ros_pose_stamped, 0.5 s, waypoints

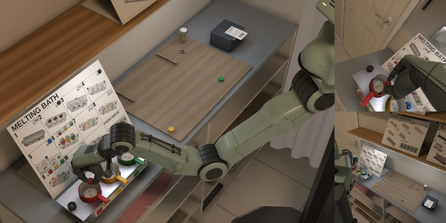R 769 155 122, -1 -1 -100, 97 -26 -1, 5, tips 20 39 148, 22 73 150, 8 54 76, -14 52 68. Base. Camera 479 1081 1422, 3 -69 -72, -100 -4 0
pose: {position: {x: 0.7688, y: 0.1553, z: 0.1217}, orientation: {x: 0.793, y: 0.609, z: -0.005, w: 0.000}}
gripper: {position: 0.0053}
thumb: {thumb_x: 0.0197, thumb_y: 0.0391, thumb_z: 0.1484}
index: {index_x: 0.0217, index_y: 0.0729, index_z: 0.1501}
middle: {middle_x: 0.0082, middle_y: 0.0542, middle_z: 0.0760}
ring: {ring_x: -0.0136, ring_y: 0.0517, ring_z: 0.0677}
base: {forward: 0.0000, left: 0.0000, turn_left: 0.000}

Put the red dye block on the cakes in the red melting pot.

pose: {position: {x: 0.7738, y: 0.1669, z: 0.1165}, orientation: {x: 0.792, y: 0.611, z: 0.001, w: -0.001}}
gripper: {position: 0.0000}
thumb: {thumb_x: 0.0207, thumb_y: 0.0436, thumb_z: 0.1474}
index: {index_x: 0.0216, index_y: 0.0685, index_z: 0.1486}
middle: {middle_x: 0.0081, middle_y: 0.0543, middle_z: 0.0765}
ring: {ring_x: -0.0136, ring_y: 0.0513, ring_z: 0.0686}
